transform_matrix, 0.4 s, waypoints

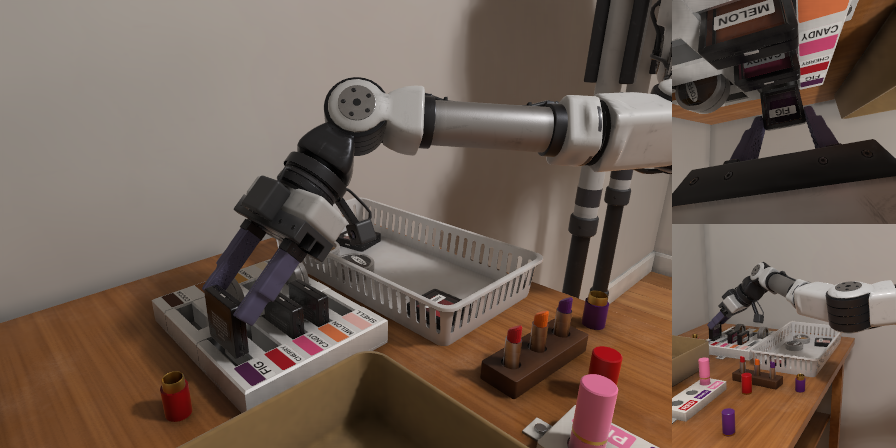R 1004 -245 84, 72 -12 -68, 16 99 0, 55. Camera 1246 111 316, -69 -63 -36, -66 75 -3
matrix: -0.673 0.156 0.724 1.004 0.103 0.988 -0.117 -0.245 -0.733 -0.004 -0.680 0.084; gripper: 0.055

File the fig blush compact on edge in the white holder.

matrix: -0.679 0.155 0.717 1.004 0.103 0.988 -0.115 -0.245 -0.727 -0.004 -0.687 0.075; gripper: 0.051
